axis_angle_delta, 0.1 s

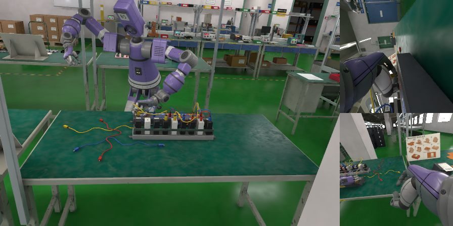R 406 -291 267, -5 63 -77, 100 3 -3, 9, tips 17 30 107, 18 64 108, 6 44 74, -10 40 66. L 576 186 47, 87 -2 -49, -8 98 -19, 0, tips 15 -36 104, 19 -56 107, 7 -45 62, -10 -43 56. Base. Camera 1883 639 692, -90 -18 -40, -22 97 7

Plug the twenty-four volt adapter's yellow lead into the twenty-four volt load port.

right gripper: 0.9; thumb: 0.1 0.0 0.0; index: 0.0 0.0 0.0; middle: 0.0 0.0 -0.1; ring: 0.0 0.0 0.0
left position: -0.1 0.0 -0.2; rotation: -0.79 0.61 -0.09 0.2; gripper: 0.1; thumb: 0.4 -1.4 -0.7; index: 0.3 1.5 -0.9; middle: 0.0 0.0 0.0; ring: 0.0 0.0 0.0
base: 0.0 0.0 0.0
